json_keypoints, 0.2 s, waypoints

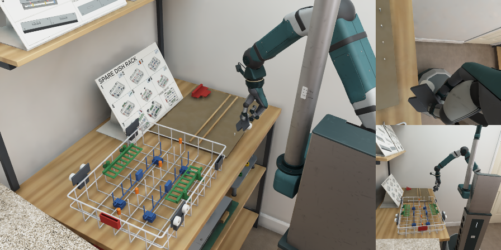R 174 456 182, -51 23 -83, 58 -62 -53, 0, tips 16 39 123, 17 55 124, 7 45 63. Base. Camera -876 -98 998, 64 50 -58, 62 -78 0
{"arm": {"points": [234.6, 428.5, 282.0, 167.8, 462.4, 187.8, 179.4, 450.0, 177.2], "thumb": [15.8, 39.1, 122.8], "index": [16.7, 54.6, 123.6], "middle": [6.6, 45.0, 63.1]}, "base": [0.0, 0.0, 0.000]}

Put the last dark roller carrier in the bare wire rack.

{"arm": {"points": [235.0, 428.4, 282.1, 168.1, 462.4, 187.8, 179.7, 450.0, 177.3], "thumb": [17.2, 46.1, 120.6], "index": [17.8, 47.6, 120.9]}, "base": [-56.5, -0.1, 0.004]}
